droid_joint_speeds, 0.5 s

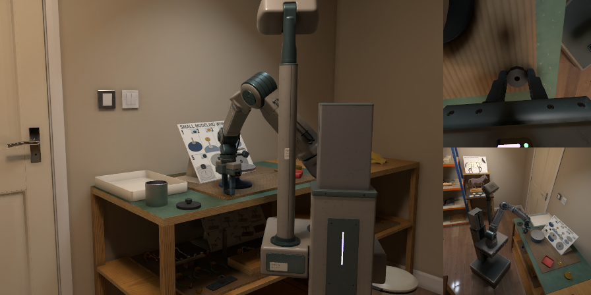R joints 85 -37 126 108 36 55 -115, 333 388 28, -1 -1 -100, -65 -76 1, 32. Torso joints 388. Base. Camera -1281 130 419, 98 17 -13, 18 -98 0

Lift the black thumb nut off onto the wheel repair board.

[0.00, 0.00, 0.01, 0.01, 0.01, -0.02, 0.00, 0.56, 0.000, 0.000, 0.000, 0.000]
